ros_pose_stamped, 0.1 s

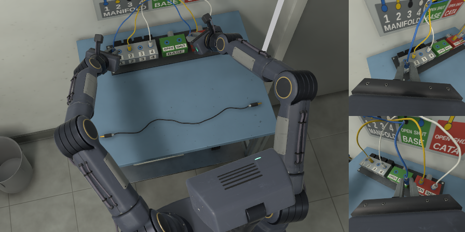R 732 -89 122, 64 39 -66, 51 -86 -1, 13. L 727 200 122, 65 -38 -66, -50 -87 1, 13. Base. Camera -170 176 1543, 39 -9 -92, -21 -98 0
right_pose: {position: {x: 0.7319, y: -0.0892, z: 0.1218}, orientation: {x: -0.879, y: -0.239, z: -0.396, w: 0.113}}
right_gripper: {position: 0.0130}
left_pose: {position: {x: 0.7271, y: 0.2000, z: 0.1223}, orientation: {x: 0.880, y: -0.234, z: 0.397, w: 0.110}}
left_gripper: {position: 0.0135}
base: {forward: 0.0000, left: 0.0000, turn_left: 0.000}

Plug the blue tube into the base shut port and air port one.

right_pose: {position: {x: 0.7587, y: -0.0641, z: 0.1151}, orientation: {x: -0.876, y: -0.236, z: -0.405, w: 0.113}}
right_gripper: {position: 0.0000}
left_pose: {position: {x: 0.7545, y: 0.1866, z: 0.1162}, orientation: {x: 0.877, y: -0.232, z: 0.407, w: 0.110}}
left_gripper: {position: 0.0000}
base: {forward: -0.0001, left: 0.0001, turn_left: 0.001}
